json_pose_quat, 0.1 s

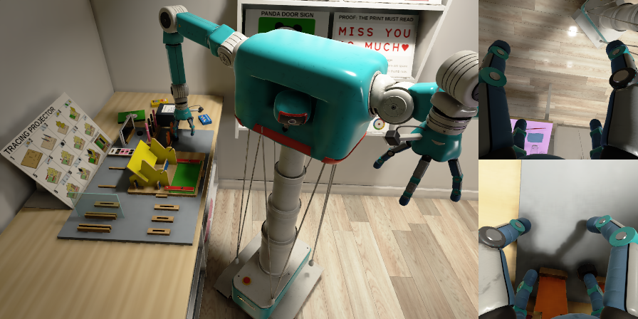R 33 -577 45, 1 1 -100, 100 7 1, 94, tips 0 -48 124, 50 0 123, 0 59 123, -49 0 123. L 265 391 464, 0 0 -100, 0 -100 0, 126, tips 0 73 123, 73 0 123, 0 -73 123, -73 0 123. Base. Camera 829 377 862, -61 -47 -63, -62 78 2
{"right": {"position": [0.033, -0.577, 0.045], "rotation": [0.000, -0.680, -0.733, -0.006], "gripper": 0.094, "thumb": [0.000, -0.048, 0.124], "index": [0.050, 0.000, 0.123], "middle": [0.000, 0.059, 0.123], "ring": [-0.049, 0.000, 0.123]}, "left": {"position": [0.265, 0.391, 0.464], "rotation": [0.000, 1.000, 0.000, 0.000], "gripper": 0.126, "thumb": [0.000, 0.073, 0.123], "index": [0.073, 0.000, 0.123], "middle": [0.000, -0.073, 0.123], "ring": [-0.073, 0.000, 0.123]}, "base": [0.000, 0.000, 0.000]}

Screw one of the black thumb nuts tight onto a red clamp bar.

{"right": {"position": [0.036, -0.573, 0.040], "gripper": 0.090, "thumb": [0.000, -0.044, 0.124], "index": [0.040, 0.000, 0.123], "middle": [0.000, 0.059, 0.124], "ring": [-0.044, 0.000, 0.123]}, "left": {"position": [0.265, 0.390, 0.464]}}
